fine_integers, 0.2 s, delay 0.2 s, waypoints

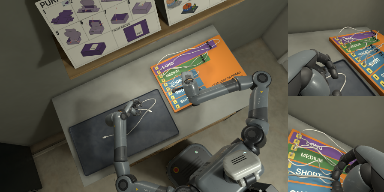R 545 -224 185, -5 -5 -100, 79 -62 -1, 0, tips 17 38 109, 24 52 110, 6 45 63, -14 43 56. L 600 77 117, -54 -55 -64, -80 58 18, 11, tips 17 -27 107, 26 -65 109, 6 -44 75, -13 -40 67. Base. Camera 286 218 1508, 25 -14 -96, -63 -77 -5
54512,-22391,18548,28007,13666,-1130,0,1703,3811,10862,2434,5209,11029,560,4505,6330,-1361,4331,5610,60032,7671,11712,11232,-19883,2945,1069,1722,-2723,10740,2562,-6509,10878,560,-4374,7476,-1311,-4033,6677,0,0,0

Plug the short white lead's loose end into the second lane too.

54861,-18802,25548,27986,13687,-1044,0,1803,4712,10362,2343,4378,10468,560,4507,6321,-1341,4341,5612,59973,7649,11667,11361,-19763,2894,1063,1688,-2664,10712,2541,-6591,10885,560,-4349,7456,-1313,-4032,6687,6,0,10
